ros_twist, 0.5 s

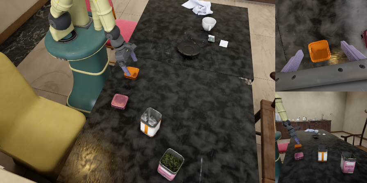R 126 417 840, 1 41 -91, 100 -2 0, 106. Camera 856 661 1625, -58 -17 -80, -28 96 0

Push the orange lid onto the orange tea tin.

twist: {linear: {x: -0.022, y: -0.014, z: -0.060}, angular: {x: -0.01, y: 0.00, z: 0.02}}
gripper: {position: 0.106}
